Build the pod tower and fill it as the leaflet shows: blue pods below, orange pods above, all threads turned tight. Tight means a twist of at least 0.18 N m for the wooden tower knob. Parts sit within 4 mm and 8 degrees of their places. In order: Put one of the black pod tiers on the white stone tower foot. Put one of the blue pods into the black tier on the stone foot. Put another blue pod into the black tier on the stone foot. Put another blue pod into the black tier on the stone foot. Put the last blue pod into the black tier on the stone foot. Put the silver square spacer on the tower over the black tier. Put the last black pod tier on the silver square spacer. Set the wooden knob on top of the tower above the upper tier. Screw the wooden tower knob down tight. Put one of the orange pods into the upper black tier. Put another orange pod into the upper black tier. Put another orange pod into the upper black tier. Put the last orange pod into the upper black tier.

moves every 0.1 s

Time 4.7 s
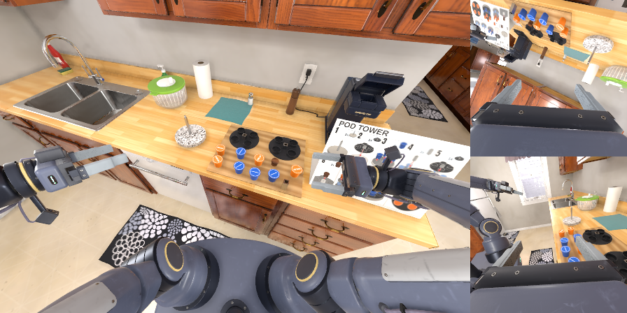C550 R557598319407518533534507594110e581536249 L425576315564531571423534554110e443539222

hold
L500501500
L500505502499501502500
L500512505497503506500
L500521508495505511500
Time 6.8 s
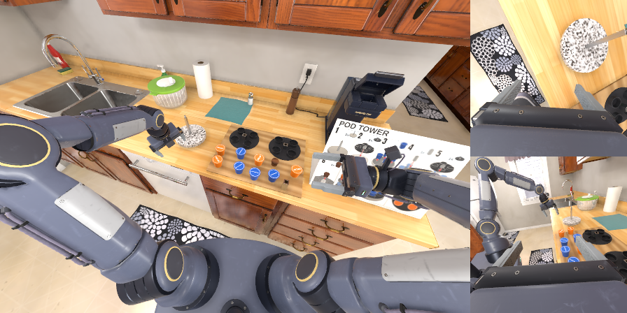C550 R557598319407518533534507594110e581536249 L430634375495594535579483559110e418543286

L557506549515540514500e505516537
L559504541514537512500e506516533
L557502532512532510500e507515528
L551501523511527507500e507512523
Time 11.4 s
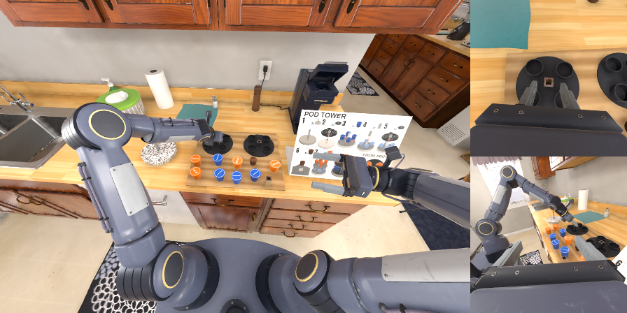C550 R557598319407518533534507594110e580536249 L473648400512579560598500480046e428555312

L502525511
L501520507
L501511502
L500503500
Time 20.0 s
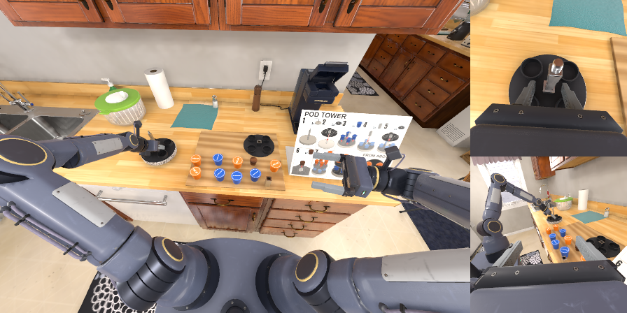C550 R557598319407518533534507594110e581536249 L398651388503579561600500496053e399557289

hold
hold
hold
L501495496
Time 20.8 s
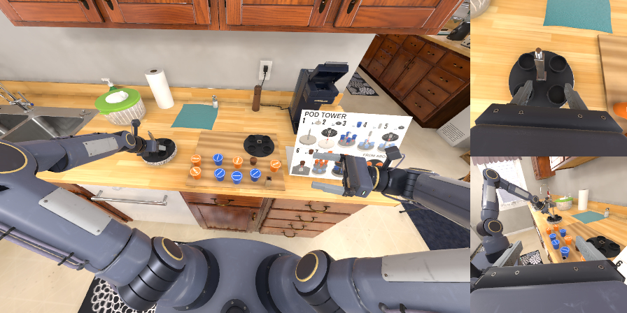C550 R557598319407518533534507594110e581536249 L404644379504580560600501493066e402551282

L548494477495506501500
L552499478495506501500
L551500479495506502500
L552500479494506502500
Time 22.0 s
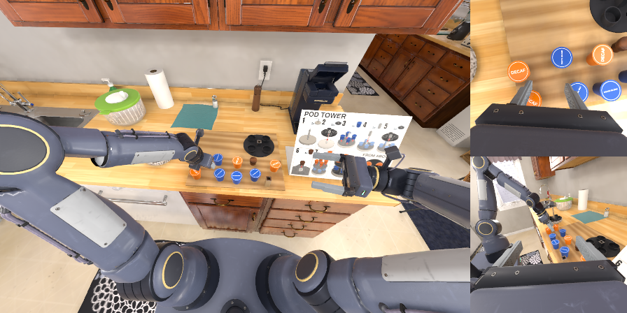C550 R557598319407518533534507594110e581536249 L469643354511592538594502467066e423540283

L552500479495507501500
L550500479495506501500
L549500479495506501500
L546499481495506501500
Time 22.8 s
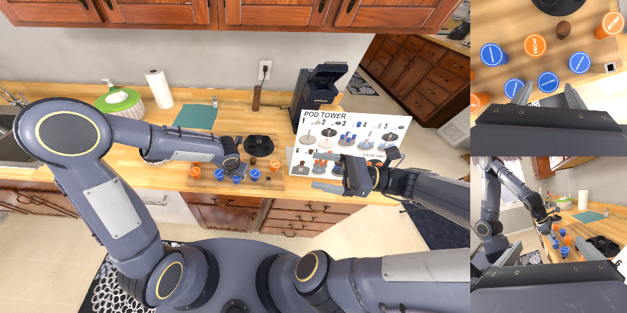C550 R557598319407518533534507594110e580536249 L499643342513596526589500455066e436541295

hold
hold
hold
L501507502
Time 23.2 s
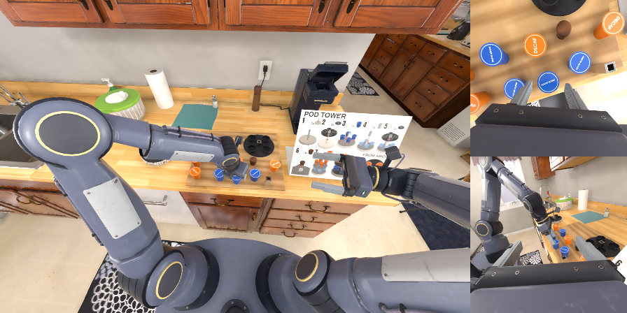C550 R557598319407518533534507594110e580536249 L499644342513596526589500455066e436541295

L502514505
L501517505
L501514502
L500508499500501500500
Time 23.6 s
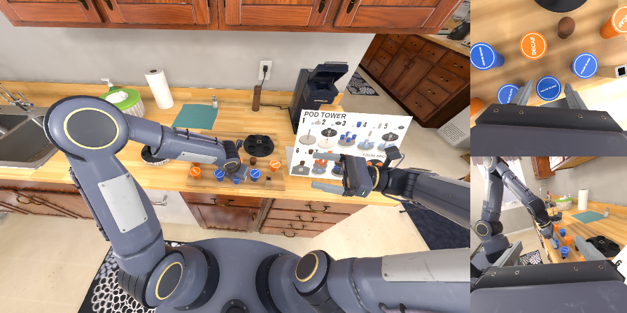C551 R557598319407518533534507594110e580536249 L500650344513596526589500455066e439543300

hold
hold
L499499499500500500482
hold
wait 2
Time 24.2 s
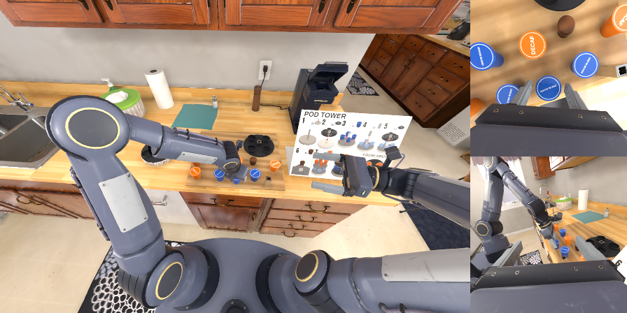C550 R557598319407518533534507594110e580536249 L500650344513596526589500454066e440543300

hold
hold
L499497500
L498484501500499500500
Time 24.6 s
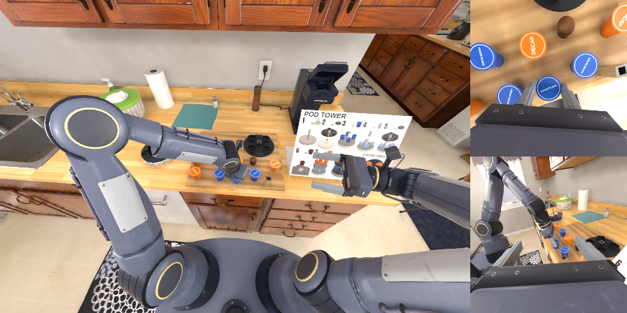C550 R557598319407518533534507594110e580536249 L500650344513596526589500455050e439543300

L495468502501497500497
L486460507501493500500
L477462512500489500500
L469475517499484500500
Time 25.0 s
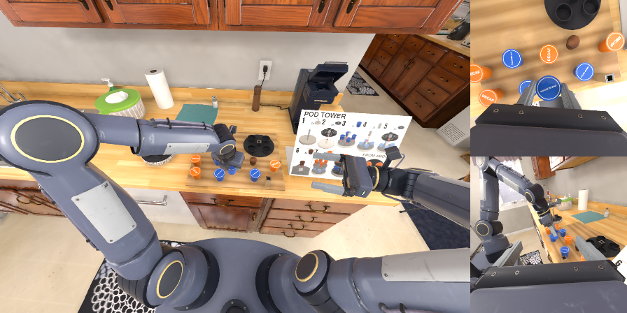C550 R557598319407518533534507594110e580536249 L493634348510596528594500466050e434540292

L466489519500482500500
L464497520500481500500
L464498521500481500500
L463499521500481500500
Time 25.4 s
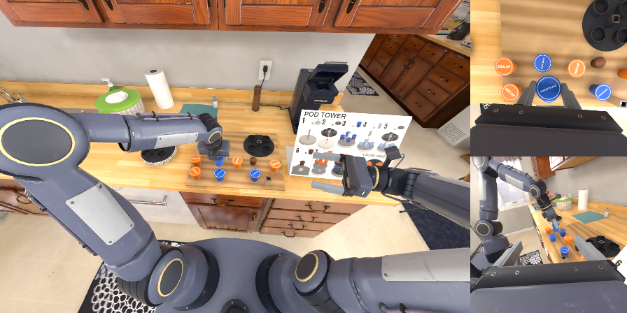C550 R557598319407518533534507594110e580536249 L478633357502596529600500493050e431540289

L464500520501482500500
L463500520501481500500
L464499519500481500500
L463499520500481500500
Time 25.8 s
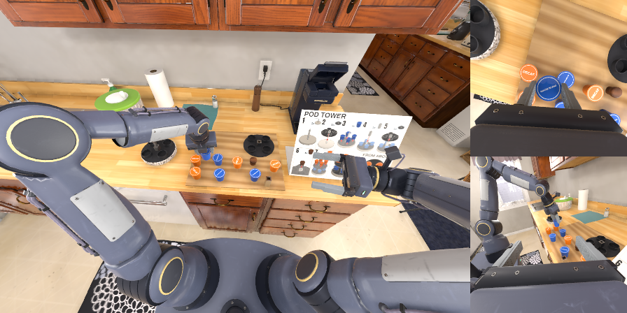C550 R557598319407518533534507594110e580536249 L463633365495596528598500520050e429540290

L464500519500482500500e495505508
L464500520500481500500
L465499519500481500500
L465499519501482501500
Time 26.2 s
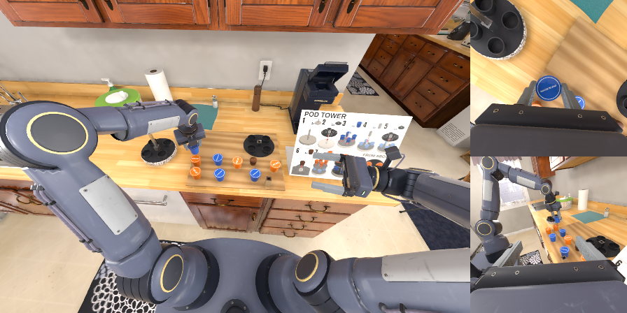C551 R557598319407518533534507594110e580536249 L450633373488596526590499543050e428542293

L464499519501481501500
L464500519500481500500
L464499519500481500500
L464499519500482500500
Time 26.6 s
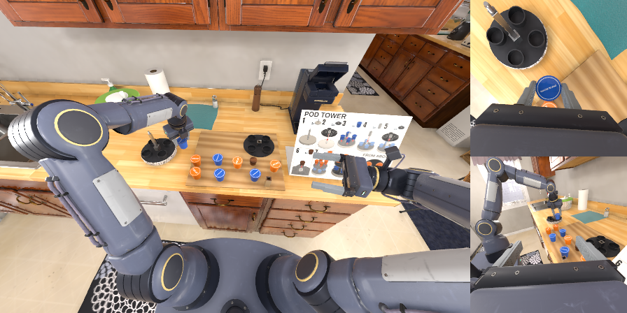C551 R557598319407518533534507594110e580536249 L433633382480596521573500568050e428545299

L465499519500482500500
L464499519501481500500
L465500518501481500500
L466499518500482500500
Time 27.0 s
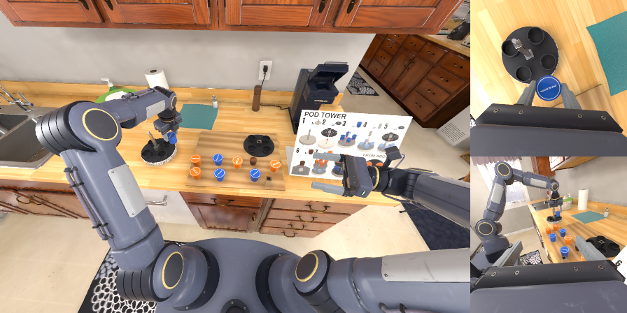C551 R557598319407518533534507594110e580536249 L420633389476596516555499584050e427550306

L467499517500483500500
L472499515500485500500
L478500511500488501500
L488500506
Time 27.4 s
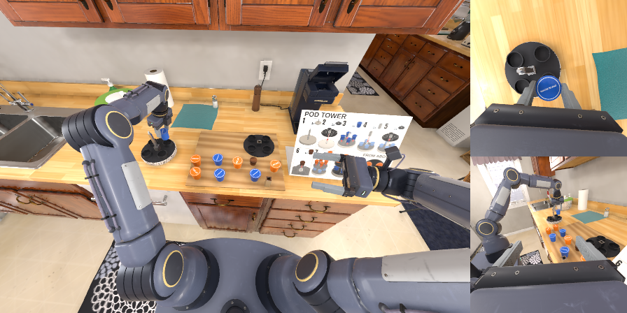C551 R557598319407518533534507594110e580536249 L408633396473596509534500594050e427557314

L495499501501498500500
L499498499501500500500
hold
L501501499
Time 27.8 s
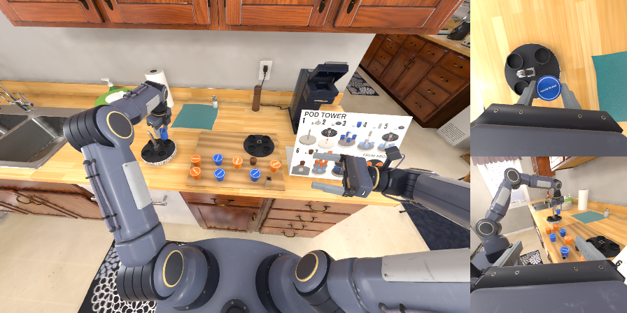C551 R557598319407518533534507594110e580536249 L407633396473596510533500594050e427558314

L501509499
L500518498
L500523498
L500522499e497508506
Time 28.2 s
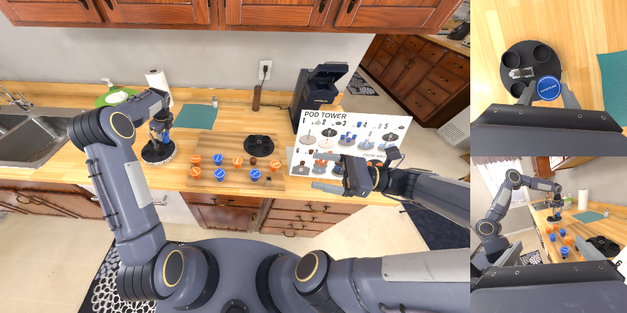C551 R557598319407518533534507594110e580536249 L407639396473596510533500594050e427559315

L500519499e497507506
L500514499e498505504
L500507499e499503503
hold
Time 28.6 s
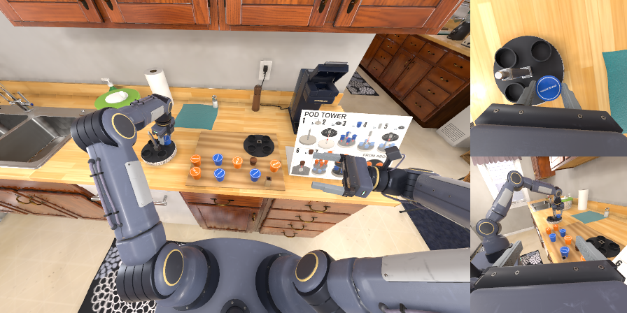C551 R557598319407518533534507594110e580536249 L407646396473596510533500594050e426561317

hold
L500500499500500500516
hold
hold
hold
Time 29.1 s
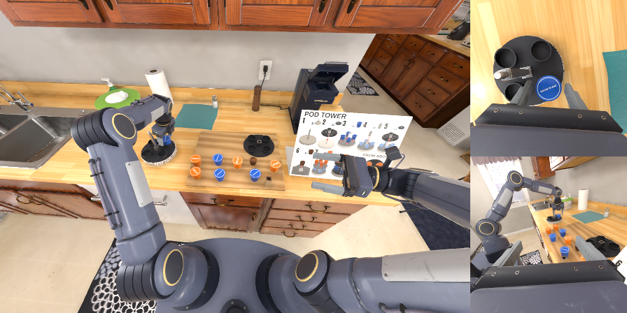C551 R557598319407518533534507594110e580536249 L407646396473596510533500594066e426561317

L500496498
L502483497500501500500
L506471495500504500500
L516471489500510500500
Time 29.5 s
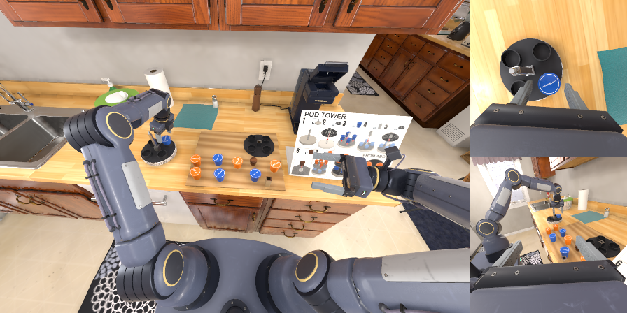C551 R557598319407518533534507594110e581536249 L408640395473596511536500593066e426558314

L524483483500515500500
L528493480500517500500
L529500479499518500500
L529503479499518500500
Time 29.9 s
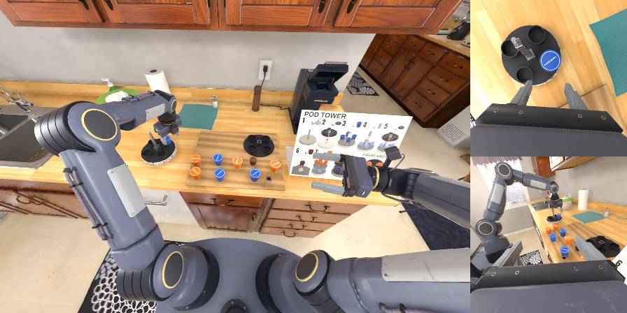C551 R557598319407518533534507594110e580536249 L421636387476596517559501581066e427551306

L530503479499519500500
L529503479499518499500
L529503479499518499500
L529503479499518500500
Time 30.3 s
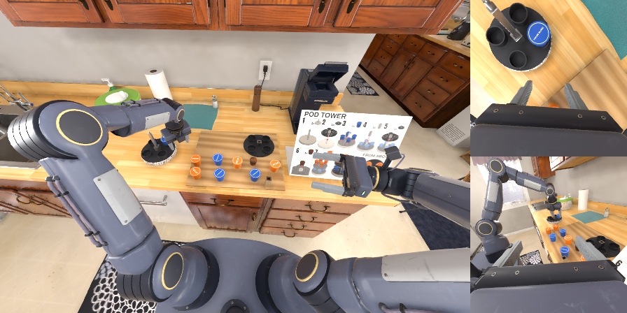C551 R557598319407518533534507594110e581536249 L433638379482596521579501562066e427546299

L530502479499519500500
L529503479499518499500
L529503479500518499500
L529503478499518500500
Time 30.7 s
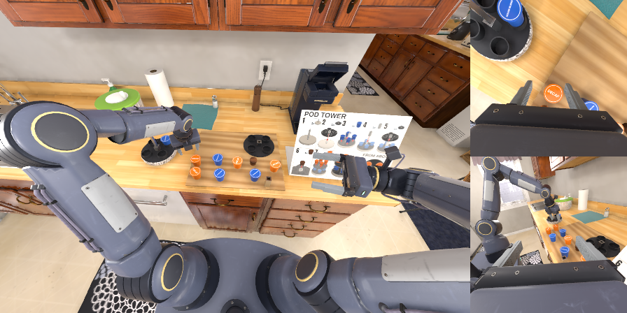C550 R557598319407518533534507594110e580536249 L446639370489596525592501539066e427543294

L529502479499518500500
L529503479499518499500
L530503478499518499500
L530503478499518499500
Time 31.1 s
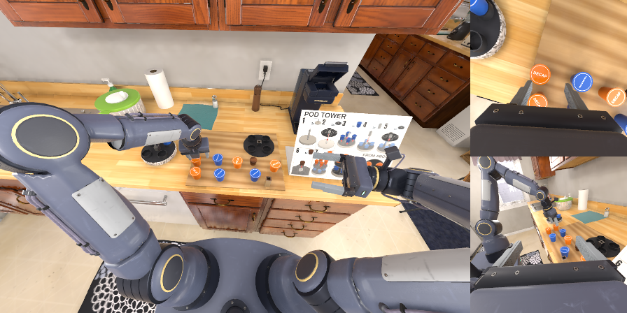C550 R557598319407518533534507594110e580536249 L458641362496597525599501513066e427541291

L530503478499518500500e498499497
L529503478500518500500
L528503478500518499500
L529503478499518499500
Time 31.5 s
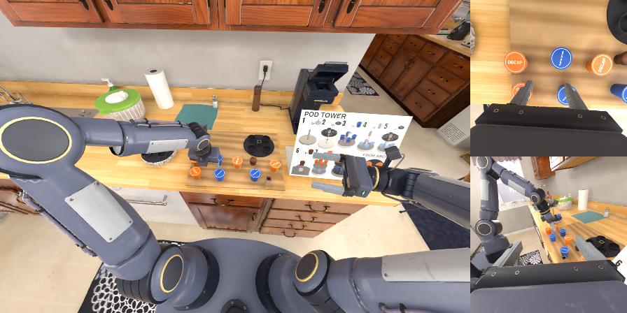C550 R557598319407518533534507594110e580536249 L471642353503597525599500487066e427541289

L527503479499517500500
L524502482499515500500
L518501486499512500500
L510501492500507499500
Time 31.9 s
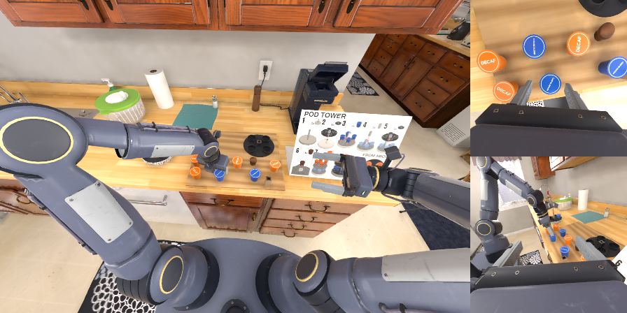C550 R557598319407518533534507594110e580536249 L480643347507597523594500467066e428541290

hold
hold
L499499499
L500500499
L500507500
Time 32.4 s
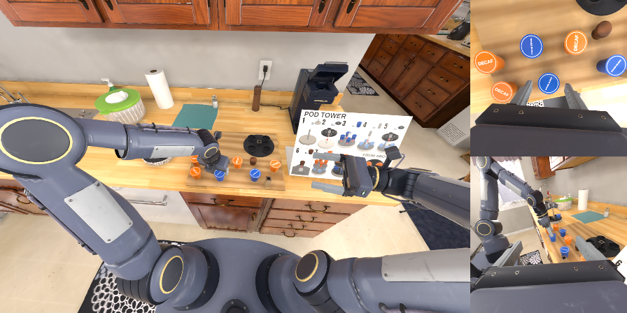C550 R557598319407518533534507594110e580536249 L480643347508597523594500467066e428541290

L501515501
L501517501
L501514500
L500508499
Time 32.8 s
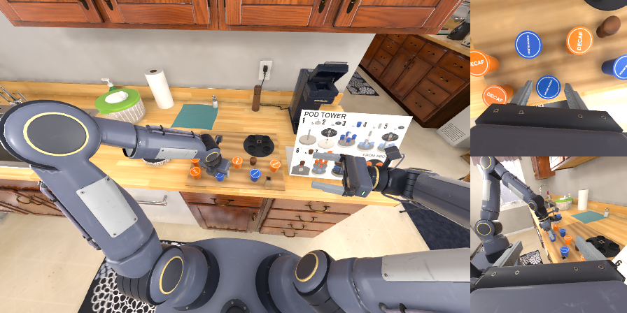C551 R557598319407518533534507594110e580536249 L481650347508597523594500467066e430542295

L499502499500500500500
hold
hold
L500499500500500500482
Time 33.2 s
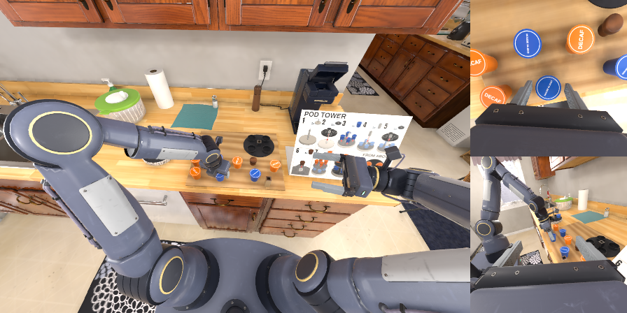C550 R557598319407518533534507594110e580536249 L481650347508597523594500467066e430543295

hold
hold
hold
hold
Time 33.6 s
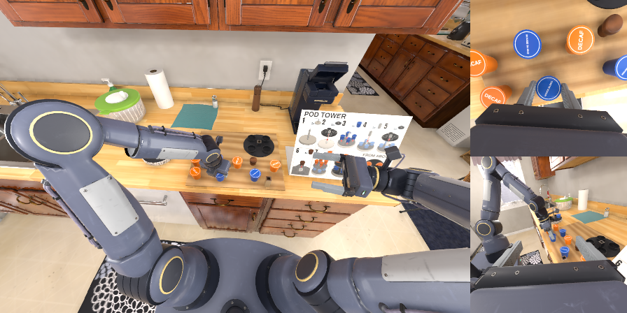C550 R557598319407518533534507594110e580536249 L481650347508597523594500467050e430543295

hold
L499497499
L497484500500499500497
L495469502
L487459506500496500500
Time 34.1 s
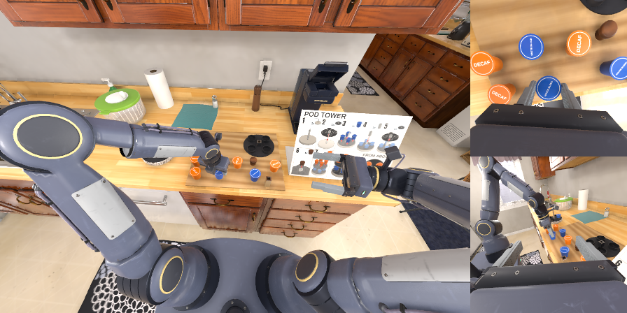C551 R557598319407518533534507594110e580536249 L480644348508597523595500467050e429541291

L478457511500494500500
L468464517500491500500
L460473521500489500500
L455481523500487500500
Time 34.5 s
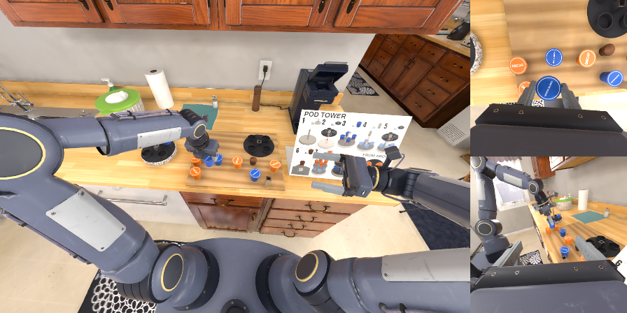C550 R557598319407518533534507594110e580536249 L468629355505597524598500479050e424539282

L453484525500487500500
L452486525500487501500
L453486524500487501500
L454486524501487500500
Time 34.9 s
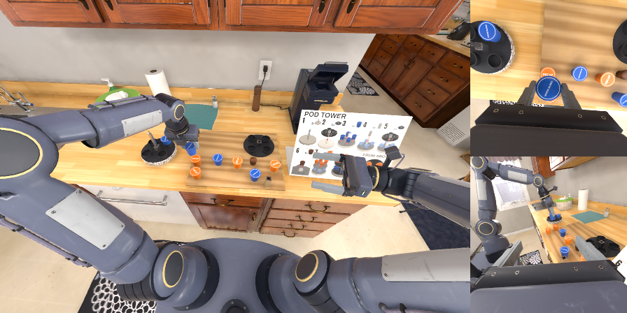C550 R557598319407518533534507594110e581536249 L448623365501597524600500498050e422540282

L454486525501486500500
L454486524500486500500
L453485524500487501500
L454486524500487501500
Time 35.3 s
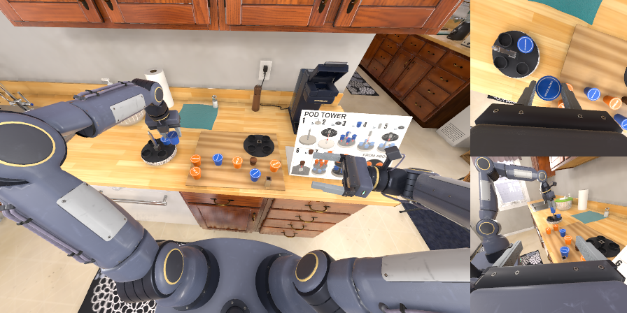C550 R557598319407518533534507594110e580536249 L429617376496597524598500518050e420542286

L454486524501487500500
L454486524501487500500e492513521
L453486524500487500500
L453488524500486500500
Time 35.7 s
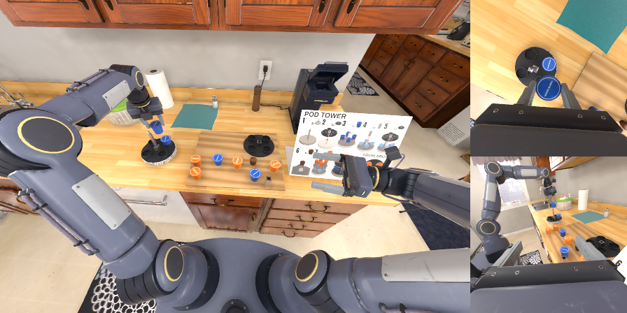C550 R557598319407518533534507594110e581536249 L412612385492597523594500533050e418547295

L454493524501486500500
L457506522501488501500
L463522519500490501500
L474536513500493501500
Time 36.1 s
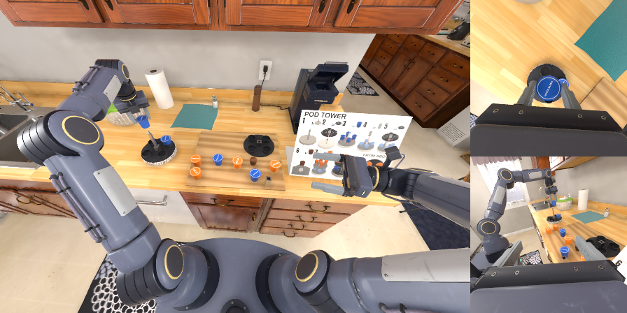C551 R557598319407518533534507594110e581536249 L393612394488597521586500550050e415557306

L487544507501496500500
L496541502
L499532499
L501519499
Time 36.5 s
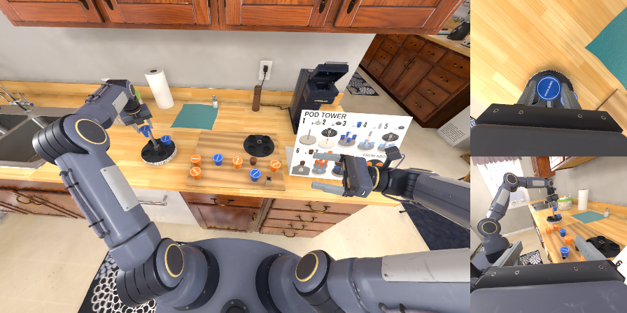C551 R557598319407518533534507594110e581536249 L388629397487597520584500555050e413561310

L501506499
hold
hold
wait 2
L501498499
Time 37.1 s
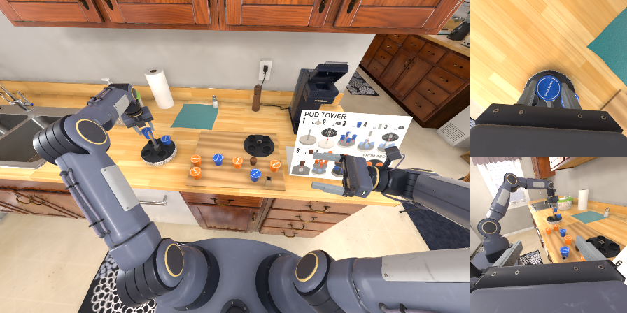C551 R557598319407518533534507594110e581536249 L388633397487597521584500555050e413561310

hold
hold
hold
L500509499
L500519499
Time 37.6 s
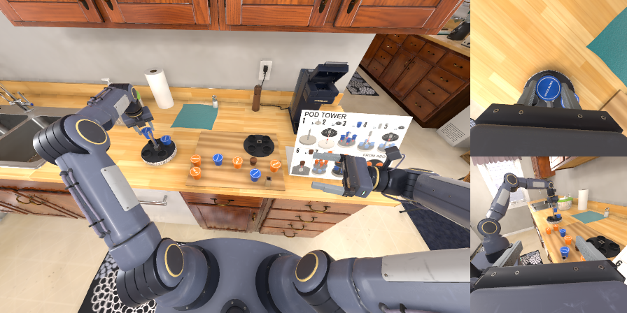C551 R557598319407518533534507594110e581536249 L388634397487597521584500555050e413562310

L500525499
L500523499
L500519499
L499514499
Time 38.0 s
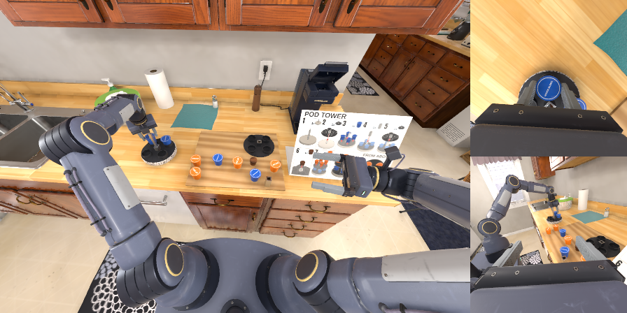C551 R557598319407518533534507594110e581536249 L388643397487597521584500555050e412564312

L500507499
hold
hold
L500499499
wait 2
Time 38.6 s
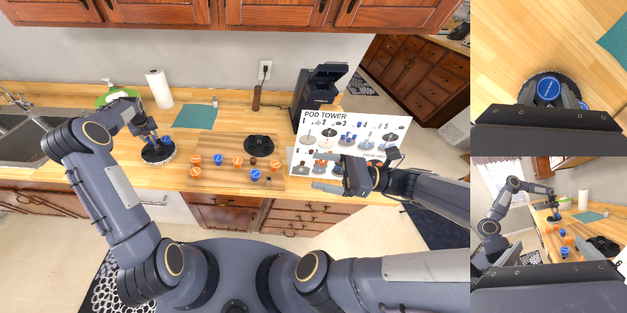C551 R557598319407518533534507594110e581536249 L388645397487597521584500555050e412565312

hold
hold
L500499499
hold
hold
L500500499500500500516
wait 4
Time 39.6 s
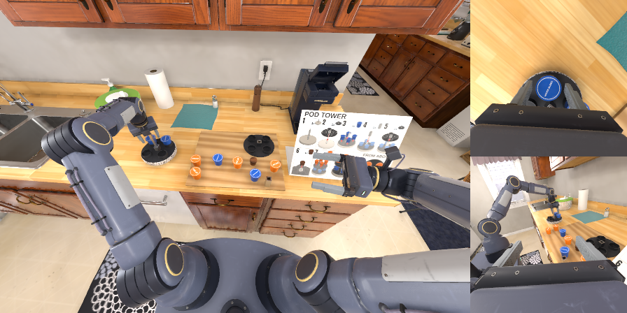C551 R557598319407518533534507594110e581536249 L388646397487597521584500555066e411565312

hold
L500489499
L500473499
L501457499
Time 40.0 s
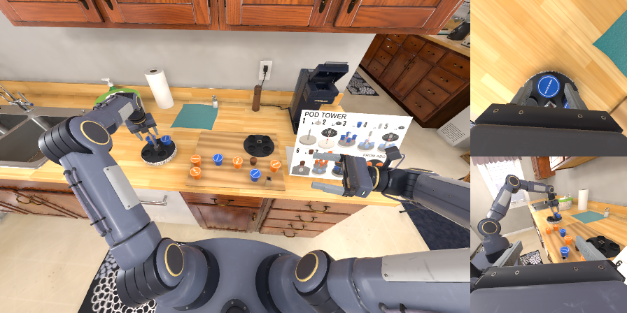C551 R557598319407518533534507594110e581536249 L388641397487597521584500555066e412563311

L501447498
L505444497500502500500
L514445494500505500500e505487489
L527457489500509500500
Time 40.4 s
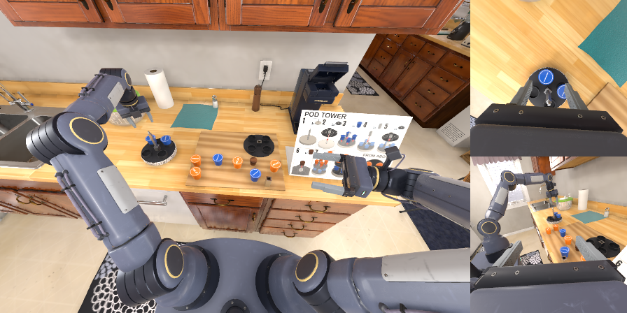C551 R557598319407518533534507594110e581536249 L392617396488597521586499550066e414558307

L540473484501514500500
L548492481501518500500
L553504479501520500500
L554511479500520500500
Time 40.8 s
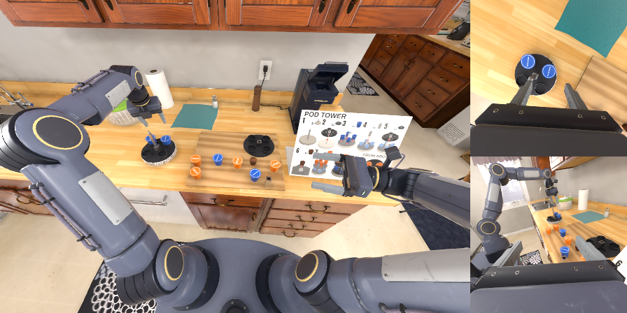C550 R557598319407518533534507594110e581536249 L412614389494597525596499527066e417549297

L552513479500519500500
L552514479500519499500
L553514478501520499500
L552513479501519499500
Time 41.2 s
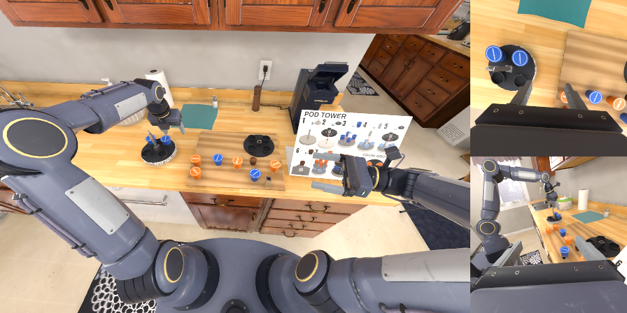C550 R557598319407518533534507594110e581536249 L434621380501596527600499499066e419544291

L553513478501520500500
L552513479500519500500
L554513478500520500500
L552513479500519499500
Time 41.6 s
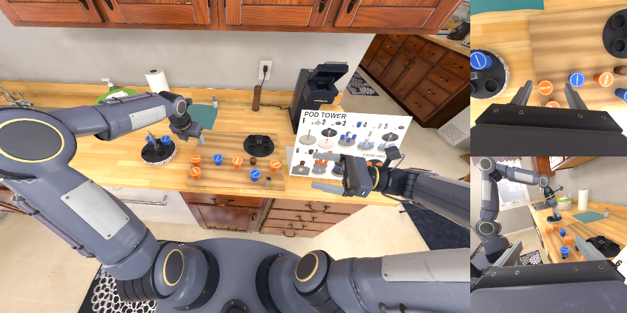C550 R557598319407518533534507594110e580536249 L454626373508596526597499474066e422543289

L552513478501520499500
L551514478501519500500e505503510
L553514477500520500500
L552513478500519499500
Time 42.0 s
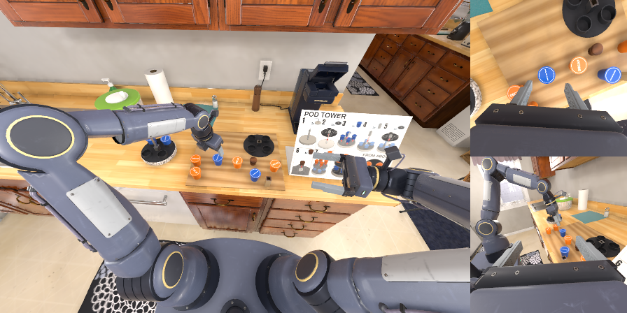C550 R557598319407518533534507594110e580536249 L479632363516596523583499445066e424544293

L551513478501519499500
L551513478501519500500
L551513478500519500500
L552513478500519499500
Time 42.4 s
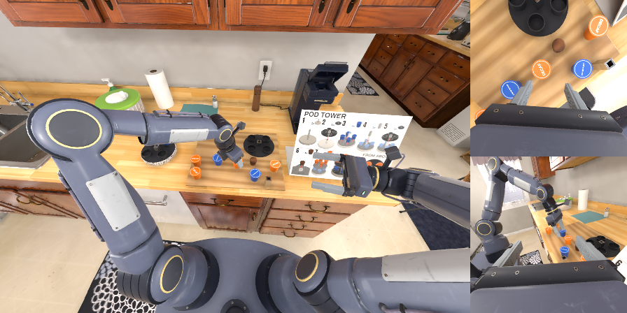C550 R557598319407518533534507594110e580536249 L498637356521596519567500426066e431546301

L549512479501519499500
L545511480501518500500
L539509483501515500500
L526506488500510499500
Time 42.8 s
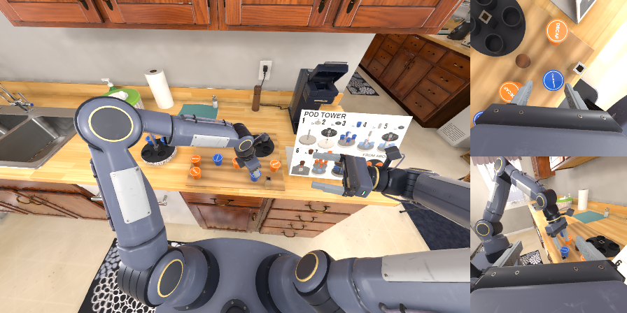C551 R557598319407518533534507594110e580536249 L519643347526596513545500411066e440549309

L511503493500504499500
L501500498
hold
L499499500500500500500
